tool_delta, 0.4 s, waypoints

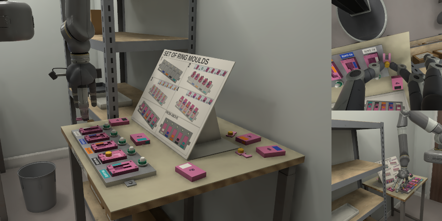R -280 309 1017, 0 100 4, -22 -4 98, 12, tips 0 -18 175, 30 104 172, 0 17 178, -30 106 172. Base. Camera 376, 0 28 96, 100 0 0

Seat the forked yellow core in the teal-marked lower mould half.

R463425490501498576488t500506498i500493503m500490496r500500499 B500500500
